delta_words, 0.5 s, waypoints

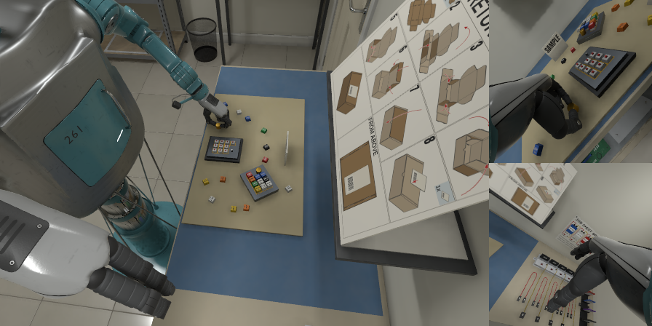R -142 289 69, 0 100 0, 95 0 -32, 96, tips 15 -12 123, 21 106 124, 4 106 125. L -119 803 709, 0 100 0, -95 0 31, 5, tips 18 -31 106, 18 -59 108, 7 -43 71. Base. Camera 818, -3 83 56, 100 3 0

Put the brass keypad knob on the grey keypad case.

R right 1 tipaway 0 L right 37 up 35 near 83 ccw 7 close 3t500499499i501504499m500499496 B499500500
